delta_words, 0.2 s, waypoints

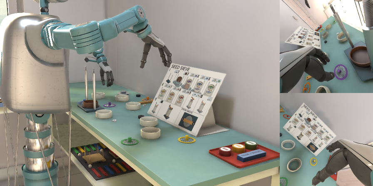R 62 174 1354, 0 100 0, 88 0 48, 96, tips 15 -12 123, 21 106 124, 4 106 125. L -206 377 1994, 0 100 0, -67 0 74, 38, tips 15 -20 124, 24 -74 126, 7 -73 125. Base. Camera 1273, 0 21 98, 100 0 0

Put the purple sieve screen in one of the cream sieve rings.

L right 13 down 40 near 7 cw 8 open 1t500500500i500500500m500500500 B500500500
